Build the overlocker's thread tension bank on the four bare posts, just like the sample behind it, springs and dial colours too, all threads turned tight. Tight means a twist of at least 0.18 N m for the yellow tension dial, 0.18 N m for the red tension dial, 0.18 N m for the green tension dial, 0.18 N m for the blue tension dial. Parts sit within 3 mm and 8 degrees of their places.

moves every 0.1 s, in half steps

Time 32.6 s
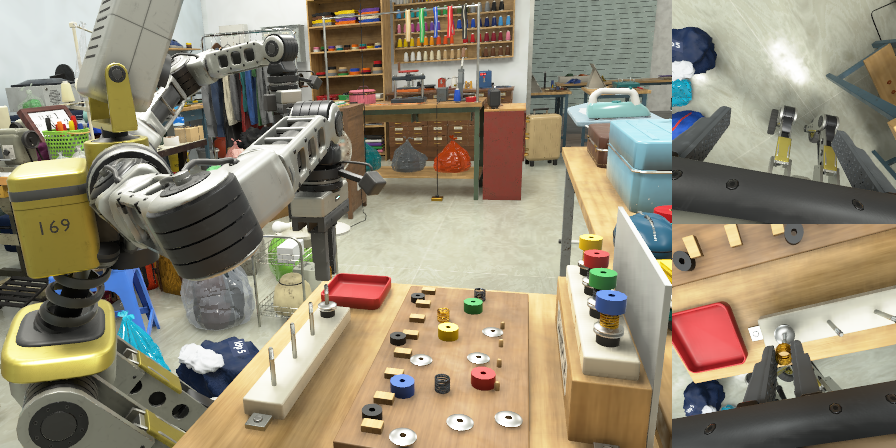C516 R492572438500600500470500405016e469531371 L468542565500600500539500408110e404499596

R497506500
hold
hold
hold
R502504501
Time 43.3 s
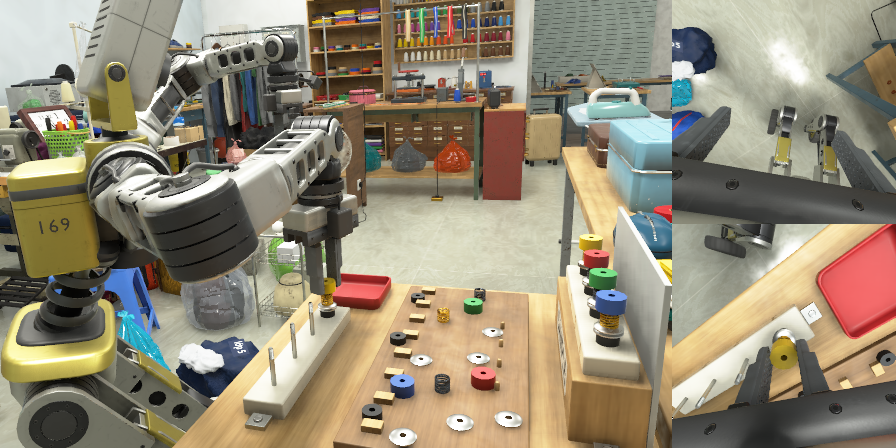C516 R492577438500600500563500578027e468532370 L468542565500600500539500408110e404499596

R500502500500610500500
R500502500500594500510
R500502500500518500508
R500502500500436500500e496494499
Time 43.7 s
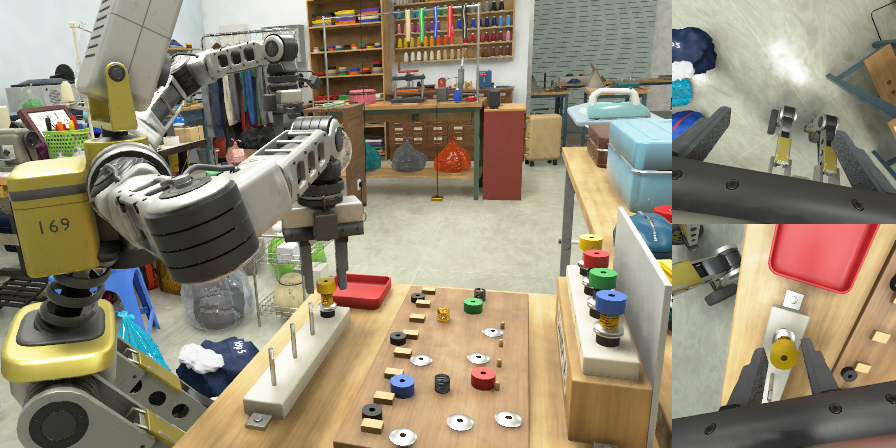C516 R492577438500600500597500524035e468532370 L468542565500600500539500408110e404499596

R500500500500396500500
R502498501500388500500
R500500500500388500500
R501500498500388500500
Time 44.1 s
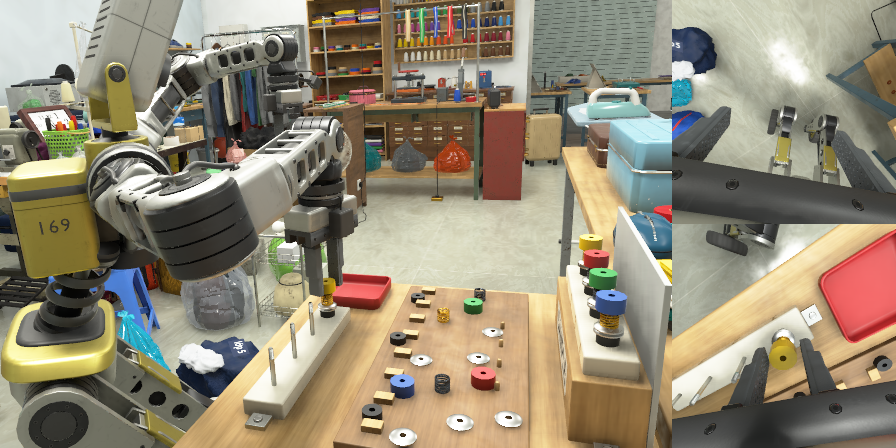C516 R492577438500600500550500587035e468532370 L468542565500600500539500408110e404499596

R501500498500388500500
R500500500500388500500
R500500500500388500500
R500500500500388500500
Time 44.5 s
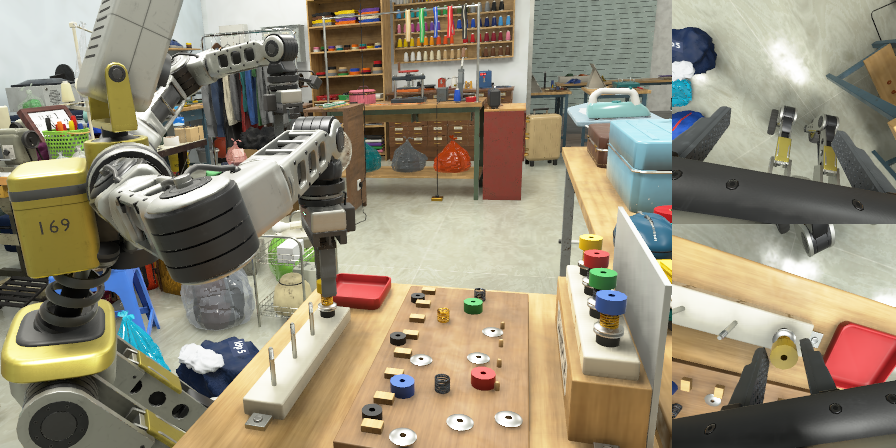C516 R492577438500600500469500595035e468532371 L468542565500600500539500408110e404499596

R500500500500388500500
R500500500500388500500e499494502
R500500500501388498500
R500500500501388498500
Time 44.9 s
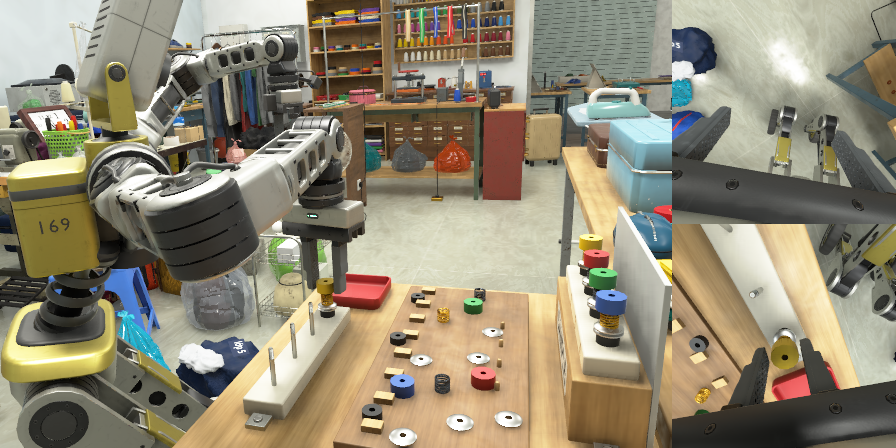C516 R492577438500600500408500540035e468532370 L468542565500600500539500408110e404499596

R500500500500390500500
R500500500499390502500
R500500500500388500500
R500500500500388500500
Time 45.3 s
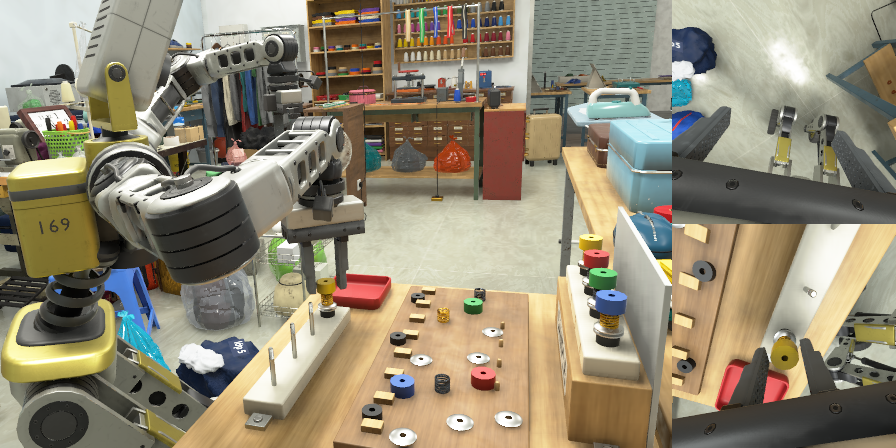C516 R492577438500600500405500469035e468533370 L468542565500600500539500408110e404499596

R500500500500388500500
R500500500500388500500e499496502
R500500500500388500500
R500500500500388500500
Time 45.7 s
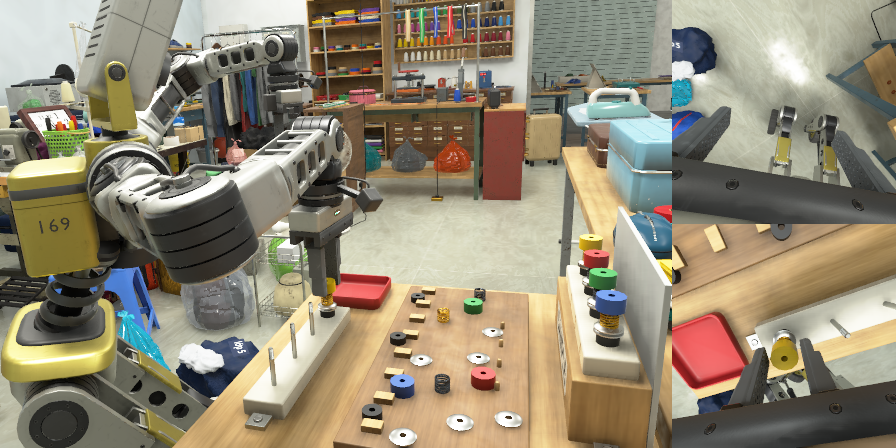C516 R492577438500600500459500409035e468532370 L468542565500600500539500408110e404499596

R500500500500388500500
R500500500500388500500
R500500500500388500500
R500500500500404500465
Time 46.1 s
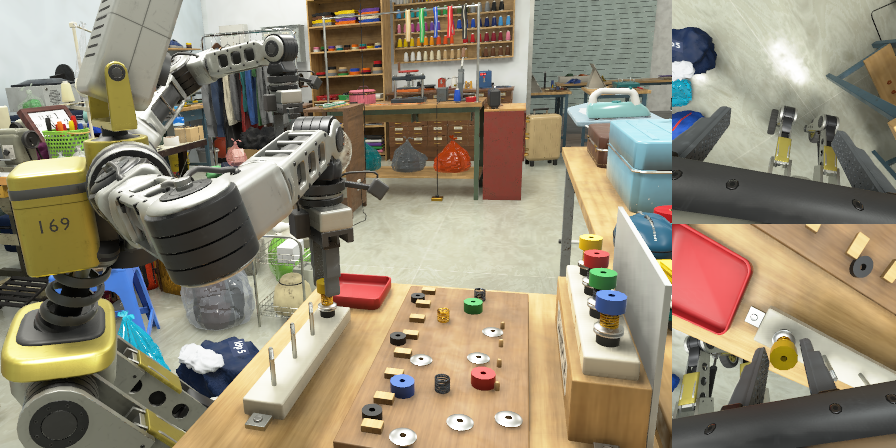C516 R492577438500600500550500413035e468533370 L468542565500600500539500408110e404499596

R500500500500482500500
R500500500500564500500e497494500
R500500500500604500500
R500500500500612500500
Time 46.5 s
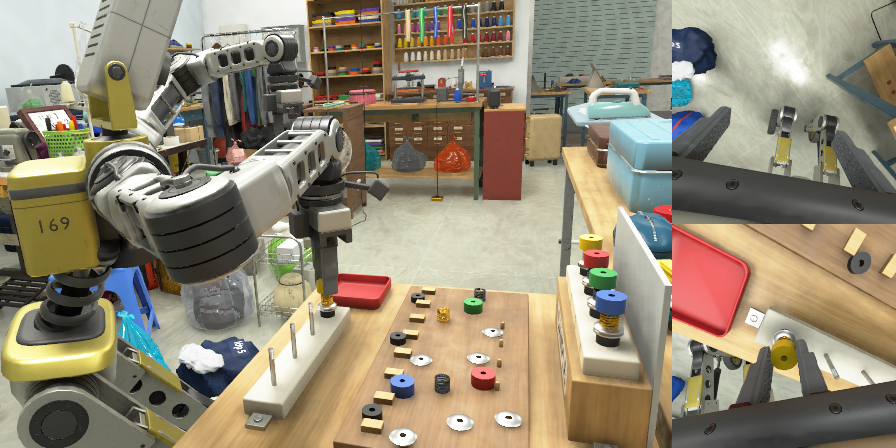C516 R492577438500600500527500404025e468532370 L468542565500600500539500408110e404499596

R500500500500612500500
R500500500500612500500
R500500500500612500500
R500500500500612500500
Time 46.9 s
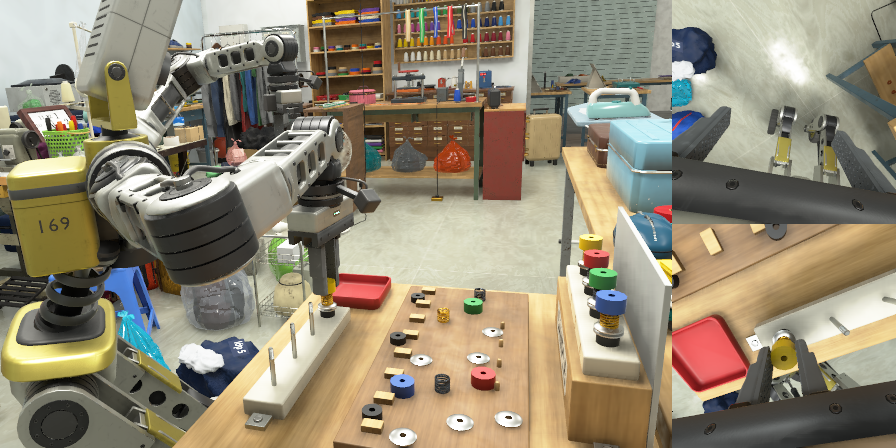C516 R492577438500600500446500416025e468533370 L468542565500600500539500408110e404499596

R500500500500612500500
R500500500500612500500
R500500500500612500500e497494500
R502500501500612500500
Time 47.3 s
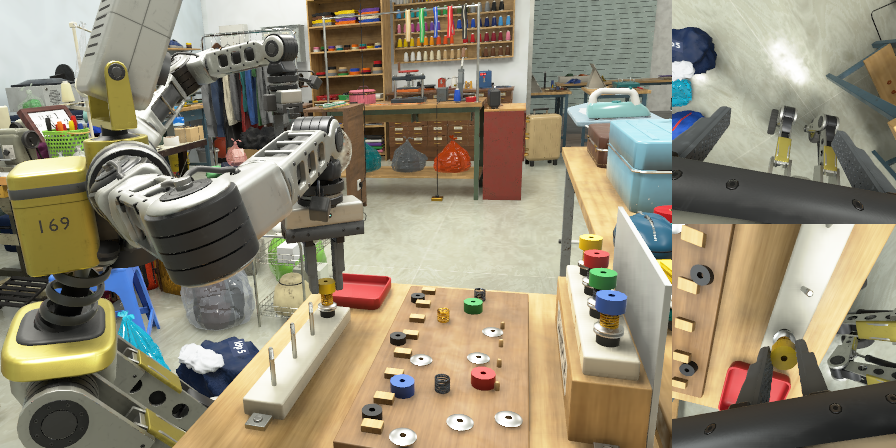C516 R492577438500600500401500483025e468533370 L468542565500600500539500408110e404499596

R502500501500612500500
R502500501500612500500
R502500501500612500500
R502500501500612500500
